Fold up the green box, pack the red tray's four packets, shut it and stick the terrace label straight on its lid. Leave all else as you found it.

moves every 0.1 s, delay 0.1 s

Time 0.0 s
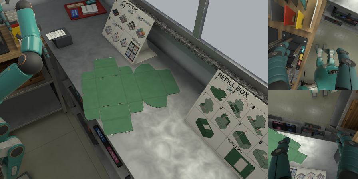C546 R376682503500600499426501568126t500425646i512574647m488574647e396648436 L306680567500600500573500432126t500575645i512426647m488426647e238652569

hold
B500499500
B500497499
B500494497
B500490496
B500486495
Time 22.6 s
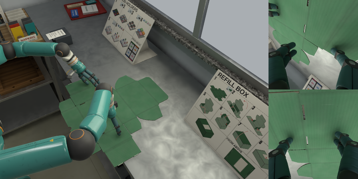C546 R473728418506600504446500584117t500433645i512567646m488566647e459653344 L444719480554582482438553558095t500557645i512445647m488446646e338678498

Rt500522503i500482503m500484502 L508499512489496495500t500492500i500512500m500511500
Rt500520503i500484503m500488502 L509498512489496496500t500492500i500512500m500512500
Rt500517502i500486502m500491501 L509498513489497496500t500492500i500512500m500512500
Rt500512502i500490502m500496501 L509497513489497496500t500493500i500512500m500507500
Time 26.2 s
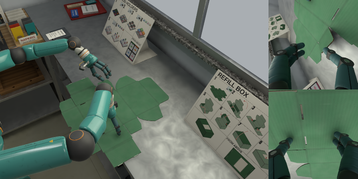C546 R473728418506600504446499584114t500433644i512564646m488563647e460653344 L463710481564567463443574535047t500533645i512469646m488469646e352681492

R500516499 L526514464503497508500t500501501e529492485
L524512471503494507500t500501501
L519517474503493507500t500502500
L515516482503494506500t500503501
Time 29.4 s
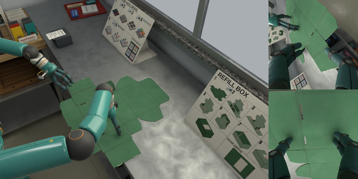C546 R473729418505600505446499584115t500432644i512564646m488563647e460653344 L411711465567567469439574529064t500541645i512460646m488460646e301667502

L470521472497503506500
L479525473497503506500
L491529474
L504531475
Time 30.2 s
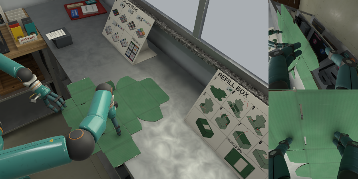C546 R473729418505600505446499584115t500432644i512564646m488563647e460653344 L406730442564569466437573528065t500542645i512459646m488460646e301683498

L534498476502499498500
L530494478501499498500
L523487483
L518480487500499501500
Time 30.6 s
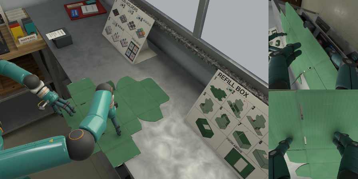C546 R473729418505600504446499584115t500432644i512564646m488563647e460653344 L419728432567567469439574528066t500542645i512459646m488460646e317698493

L516473493500497503500
L516469499500494505500
L520469505499491508500
L525473510499488510500t500497500
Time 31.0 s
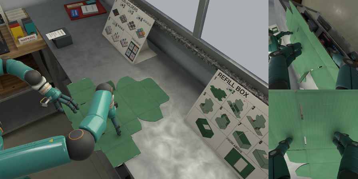C546 R473729418505600505446499584115t500432644i512564646m488563647e460653344 L425717430566570473434571524068t500544645i512459646m488460646e330698492

L529478514499486511500t500496500
L531485517500485511500
L532493520500485510500t500494500
L532499522500486509500t500492500
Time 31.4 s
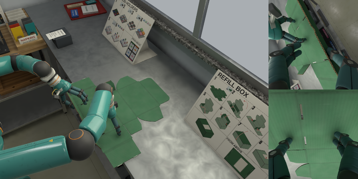C546 R473729418505600505446499584115t500432644i512564646m488563647e460653344 L436709436558580485420560508070t500547645i512459646m488460646e347691490

L531506522501487507500t500491500
L528511520501488505500t500491500
L520511515501492503500t500491500
L513509511501496502500
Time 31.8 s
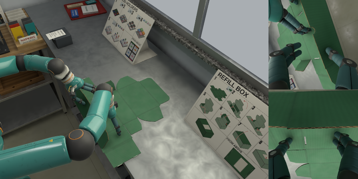C546 R473729418506600505446499584115t500432644i512564646m488563647e460653344 L447712443552586495414551494067t500543646i512459646m488460646e358688486

L508507506
L505505505
hold
Lt500493499
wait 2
Lt500493500
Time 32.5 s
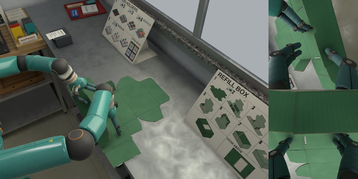C546 R473729418506600505447499585115t500432644i512565646m488563647e460653344 L449713444550587496413549492066t500542645i512459646m488460646e361688485

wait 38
Lt500492500
hold
hold
hold
hold
hold
hold
hold
hold
hold
hold
hold
hold
Lt500493500
hold
hold
hold
hold
hold
hold
hold
hold
hold
hold
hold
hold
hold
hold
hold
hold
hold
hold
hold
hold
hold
Lt500493500
hold
hold
hold
hold
hold
hold
hold
hold
hold
hold
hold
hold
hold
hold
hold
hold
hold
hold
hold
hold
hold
Lt500493499
hold
hold
hold
hold
Lt500493500
hold
hold
hold
hold
hold
hold
hold
hold
hold
hold
Lt500493500
hold
Lt500493501
hold
hold
Lt500494500
hold
hold
hold
hold
hold
Lt500494499
hold
hold
hold
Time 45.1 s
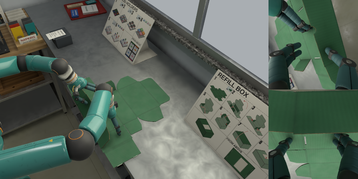C546 R473729418506600505447499585115t500432644i512565646m488563647e460653344 L449712444550587496413550492066t500542645i512459646m488460646e361688485

hold
hold
hold
hold
hold
hold
hold
hold
hold
hold
Lt500494500
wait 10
L498500500500502498500
L492496496500504496500
L483493489500508495500e483500510
L476492485499512494500t500498500
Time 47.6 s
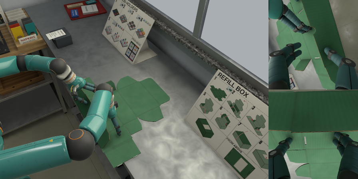C546 R473729418506600505447499585115t500432644i512565646m488563647e460653344 L447711443552585495414552494063t500539645i512459646m488460646e359688486

L476494484499512493500t500501500
L478499487499511494500
L478503494500510495500t500503500
L475507504500508495500t500502500i500502500m500502500
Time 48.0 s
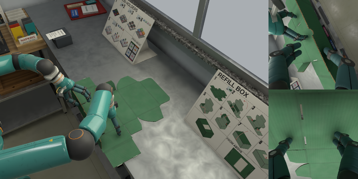C546 R473729418506600505447499585115t500432644i512565646m488563647e459652344 L437708437558580486420559507061t500538645i512459646m488460646e350689490

L473509517500502499500
L473512529500494504500t500496500i500504500m500504500
L479514536501484510500t500495500i500505500m500505500
L485516538502476514500t500495500i500505500m500505500
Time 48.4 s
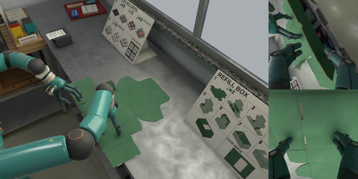C546 R473729418506600505447499585115t500432644i512565646m488563647e459652344 L425711443559579485421561510061t500539645i512461646m488461646e335689495

L491513531503477512500t500495500i500505500m500505500
L494510522503483509500t500497500i500505500m500504500
L497505512502491505500t500497500i500502500m500502500
Lt500491498i500507499m500507499
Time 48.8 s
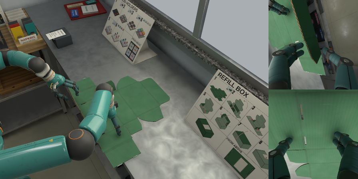C546 R473729418506600505447499585115t500432644i512565646m488563647e459652344 L420717456548588504413548486049t500533645i512466646m488467646e334688496

Lt500497500i500502500m500502500
Lt500502500
Lm500498501
hold
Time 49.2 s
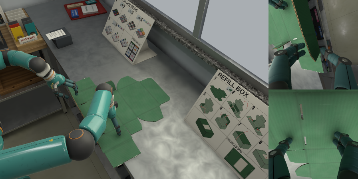C546 R473729418506600505447499585115t500432644i512565646m488563647e459652344 L419717457546589506413546484042t500529645i512470646m488470646e335687496

L502502500i500499500
hold
hold
hold
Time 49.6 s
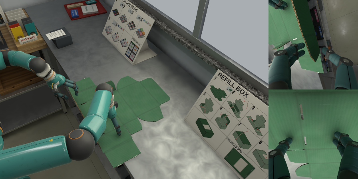C546 R473729418506600505447499585115t500432644i512565646m488563647e459652344 L420717457546589506413546485046t500532645i512469646m488469647e335688496

R499512498 L504498494498506498500t500502500i500498500m500498500
R500507498 L507494485497513495500t500504500i500495500m500495500
R503501498498499500500 L512490475497522490500t500507500i500493500m500493500
R506496498498500500500 L516487467497527486500t500504500i500496500m500496500
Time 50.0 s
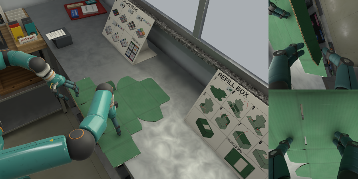C546 R474728418505600504447500585114t500434645i512566646m488563647e460652344 L422715452551586497414550495051t500535645i512467646m488466647e334688496

R512495498498501501500 L519488463498523487500t500506500i500494500m500494500
R515499499499502502500t500499500m500501500 L521490464498516490500
R513508499499502501500t500499500 L520495472499508495500
R507511499 L514498483
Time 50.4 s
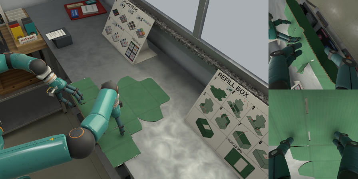C546 R479728417503600501449501586112t500435645i512564647m488564647e459653345 L430710437561576478425564517063t500541645i512461646m488460647e338691494

R502507499500501500500
R499499500500500500500 L498500503
Rt500501500 L497501505500500500500
R500500501
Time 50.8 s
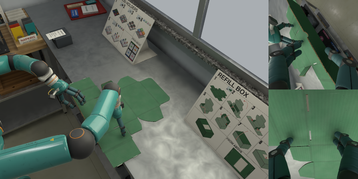C546 R479728417503600502448500586113t500434645i512565646m488564647e459654346 L432710435561576478426564518065t500541645i512460646m488460647e342692492

hold
hold
R501506500499501500500 L502501496
R503511500 L503501493
R503514499 L503501495
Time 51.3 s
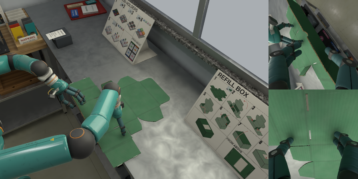C546 R479728417503600501449500586112t500435645i512565646m488564647e459654346 L432710434561576478426565518065t500541645i512460646m488460647e342692492

R502517499499501499500
R502518499t500500501 L506500503499498502500
Rt500500501i500499501 L511499506499495503500
L519498511500492505500
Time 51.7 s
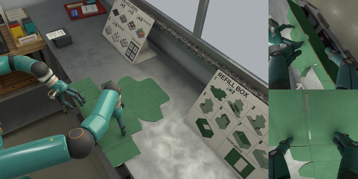C546 R479729417503600502449500586113t500434645i512564646m488564647e459654346 L432709433560577478425564517065t500541645i512460646m488460647e344692491

Ri500499501 L524499515501490507500
L527502517501488508500
Rt500501501 L528506518501488507500
L526510517501489506500
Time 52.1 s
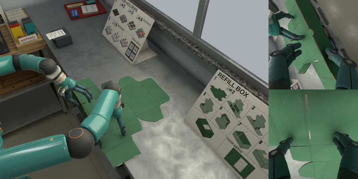C546 R479728417503600502449500586113t500434645i512564646m488564647e459655347 L441709438556582487418557506065t500542645i512460646m488460647e353689489

Ri500499502 L523513515501491504500
L519515512501495502500t500499501
L516515510500498501500
Rt500501501 L513516508t500497501
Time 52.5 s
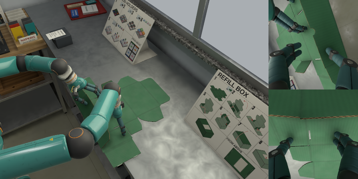C546 R480728417503600502450500586113t500434645i512564646m488564647e459655347 L450713444551586494414551496068t500545645i512460646m488460647e360688485

L511517507t500495501
hold
Lt500493501
Lt500493501
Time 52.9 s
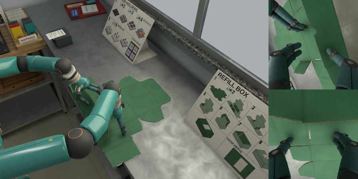C546 R480728417503600502451500587113t500434646i512564647m488564647e459655347 L451714445549587494413548494069t500546645i512460646m488460647e362688484

Rt500502500 Lt500492501
Lt500492501
Lt500491502
Ri500499501
Lt500490502
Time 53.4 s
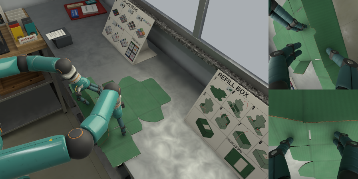C546 R480728417503600502451500587113t500435645i512564647m488564647e459655346 L451714445548588494412548494068t500545646i512460646m488460647e362687484

Lt500490501
Lt500490501
Lt500490500
Lt500489500
hold
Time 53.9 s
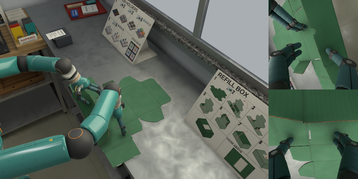C546 R480728417503600502451500587113t500435645i512564647m488564647e459655346 L451714445548588494412548494067t500544646i512460646m488460647e362687484

Rt500502501
R500518499
hold
hold
Ri500498500
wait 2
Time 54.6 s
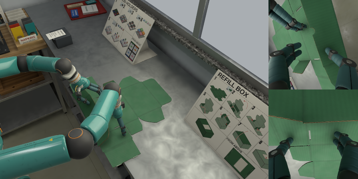C546 R480728417503600502451500587113t500434645i512564647m488564647e459655346 L451714445548588494412548495066t500542645i512460646m488460647e362688484

Rt500503502i500498501
hold
Ri500498502
Rt500504501
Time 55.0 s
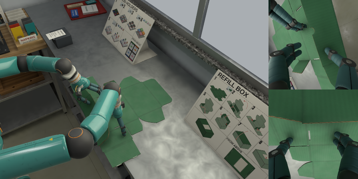C546 R480728417504600502451500587114t500434646i512564646m488564647e459655347 L451714446548587494412548495064t500541645i512460646m488460647e362688484

hold
Lt500493501
Rt500504501
hold
hold
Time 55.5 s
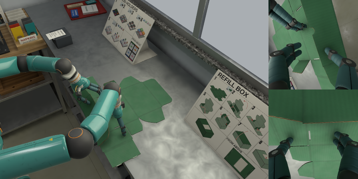C546 R480728417504600502451500587113t500434646i512565646m488564647e459655347 L451714446548587494413548495065t500541646i512460646m488460647e362688484

Ri500497502
hold
Lt500494501
hold
Rt500505501
Lt500494500
hold
Ri500496501
hold
Rt500505501
hold
Lt500495501
hold
Ri500495502
hold
hold
hold
Rt500506501
hold
hold
Rt500506502i500494502 Lt500495501
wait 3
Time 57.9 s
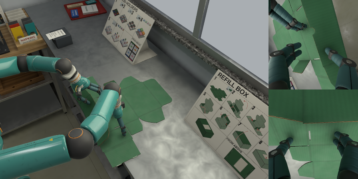C546 R480728417504600502451500587113t500434645i512565646m488564647e459655346 L452714446549587494413548495065t500542645i512460646m488460647e362688484

Ri500494503
L505512502
Ri500493503 L502508500500501496500
Ri500493502 L497502496500502496500
L488494490500505495500
Rt500507502 L479487485499508494500t500498501
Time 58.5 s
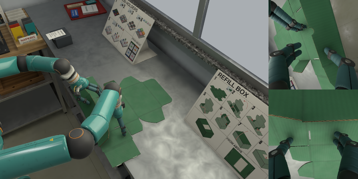C546 R480728417503600502451500587113t500434645i512564647m488564647e459655346 L450713444550586494413550497062t500539646i512460646m488460647e361688485

L475487484499510493500t500501500
L476492485499511493500
Ri500493502 L479498487499511494500t500503499
L481501491499510495500t500503499
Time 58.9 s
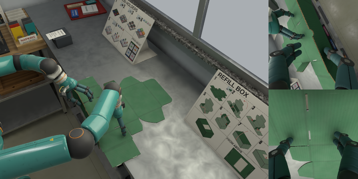C546 R480728417503600502451500587113t500434645i512564647m488564647e459655346 L439708438557581485419558508062t500539646i512460646m488460647e353689489

L478505499499508495500
Rt500508502 L475508509499506496500t500499500
L475510522500499501500t500495499i500503500m500503499
L478512531501491506500t500497500m500503500e473490511
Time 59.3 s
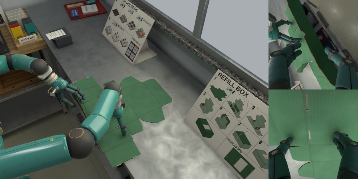C546 R480728417503600502451500587113t500434645i512564647m488564647e459655346 L429710439560577479424563516064t500541646i512460646m488460647e340692493

L484515535502482511500t500495500i500505500m500505500
L488516536503477514500t500495500i500505500m500505500
L493513530503479512500i500500501m500505500
Ri500492502 L496509521502485507500t500497500i500498500m500505500
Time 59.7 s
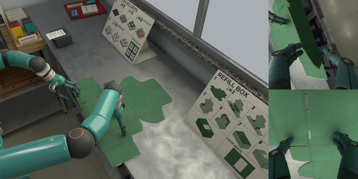C546 R480728417503600502451500587113t500434645i512565647m488564647e459655346 L422716453551586497414551496053t500535645i512464646m488465647e333688496

Rt500509502 L499505510501492504500t500494499i500505499m500504499
Lt500499500i500504500m500502500
Ri500492502 L502501501i500505500
hold
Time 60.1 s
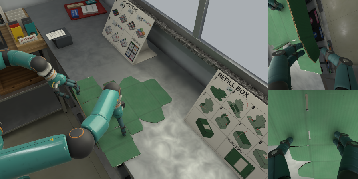C546 R480728417503600502451500587113t500434645i512565646m488564647e459655346 L421717457547588503412547487046t500531645i512467646m488469646e334688496

L502502500500499500500i500502500
L505501498497498502500
L508499493494496504500i500501500
L513497487490493508500t500497500i500502500m500503500
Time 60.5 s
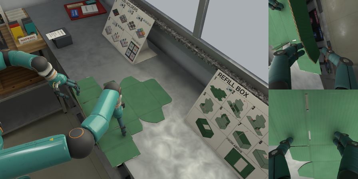C546 R480728417503600502451500587113t500434645i512565646m488564647e459655346 L422717457545589502412545484047t500532645i512469647m488469646e335688496

Ri500491502 L517496483487491511500i500503500
L519496480486489513500t500498500i500502500m500502500
Rt500510502 L518498480486488513500t500495499i500505499m500504499
Ri500491503 L514499484490490511500t500499500i500501500m500501500
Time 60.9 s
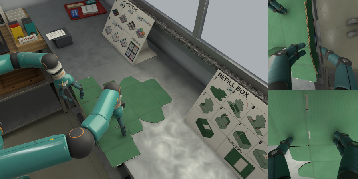C546 R480728417503600502451500587113t500434645i512565646m488564647e459655347 L427715448531595490410525465042t500530645i512471647m488471646e348688491

L509500490494493508500t500497500i500503500m500503500
L505501496497497504500
Ri500490503 Lt500496500i500504500m500504500
Lt500496500i500504500m500504500
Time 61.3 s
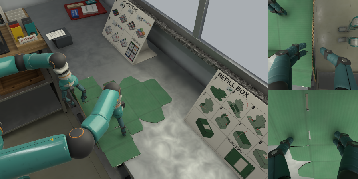C546 R480728417503600502451500587113t500435645i512565646m488564647e459654347 L430715444522596484411513456036t500526645i512474646m488474646e357688487

Lt500496500i500504500m500504500
Lt500496500i500504500m500504500
Ri500489503 Lt500496500i500504500m500504500
Lt500496500i500504500m500504500
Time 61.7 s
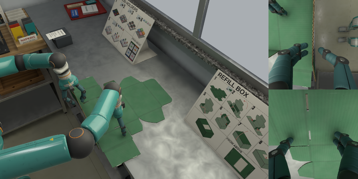C546 R480728417503600502451500587113t500435645i512565646m488564647e459654347 L430715444523596484411514456026t500522645i512478646m488478646e357688487

Lt500496500i500504500m500504500
Lt500496500i500504500m500504500
Ri500489504 Lt500496500i500504500m500504500
Rt500510502 Lt500496500i500504500m500504500
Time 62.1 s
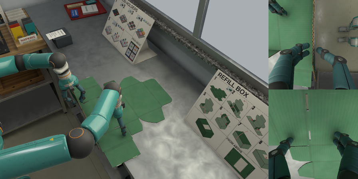C546 R480728417503600502451500587113t500435645i512565646m488564647e459655347 L430715444523596484411514456017t500517645i512483646m488483646e357688487

Ri500488504 Lt500496500i500504500m500504500
Lt500496500i500504500m500504500
Ri500488503 Lt500496500i500504500m500504500
Lt500496500i500504500m500504500
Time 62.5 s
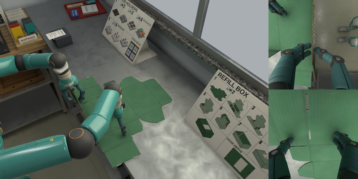C546 R480728417503600502451500587113t500435645i512565647m488564647e459655346 L430715444523596484411514456008t500512645i512487646m488487646e357688487

Ri500488502 Lt500496500i500504500m500504500
Lt500496500i500504500m500504500
Lt500496500i500505500m500504500
Lt500501500i500501500m500500501
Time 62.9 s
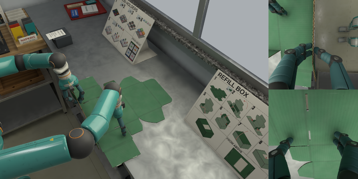C546 R480728417503600502451500587113t500434645i512565647m488564647e459655346 L430715444523596484411514456000t500508646i512491647m488491647e357688487

Rt500511502 Lt500497498i500503498m500503498
L502502500t500492496i500506497m500506497
Lt500489495i500508496m500507496
Ri500487503 Li500507497
hold
Li500507497
hold
R499516498
R499509498t500512502
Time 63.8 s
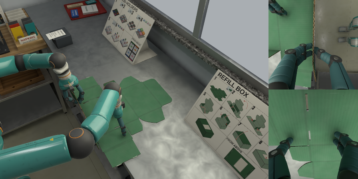C546 R480728417503600502451500587113t500434645i512565646m488564647e459655346 L430715444523596484411514456000t500508645i512492646m488492646e357688487

R499501499
R499497499
R500494499t500505501 L500501500
R499495499t500494499i500496500 L499501499500499501500
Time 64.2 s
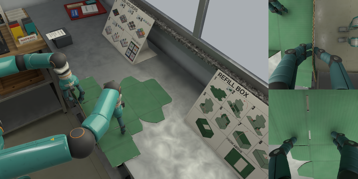C546 R480727417503600501450501587097t500445647i512555649m488564647e459654346 L431715444523596484411514456000t500508645i512492646m488492646e357688487

R497498499t500490498i500507498 L498501498
R496501498500499499500i500511498 L497501497500498500500
R495501498500498499500t500495499i500510498 L496501496500497500500
R493501498501498499500i500506499 L495501495500497500500
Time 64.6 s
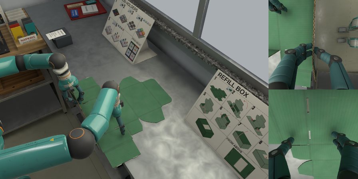C546 R479726416504600501449501586109t500436646i512560648m488564647e459653345 L430715443523596485412513454000t500507645i512492646m488492646e357689487

R492501498501498499500 L495501494500497500500
R492501498 L495501494500497500500
R494500498500499499500 L495501495500498500500
R496500499e500495497 L497501496500498501500
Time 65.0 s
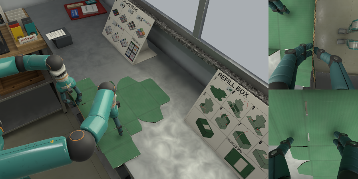C546 R476726416505600502447501585112t500435645i512564647m488564647e460652343 L428715441524596486414514450000t500507645i512492646m488492646e356690486

R497501499501499500500 L498501497
R498506500
R499511500
R499513500
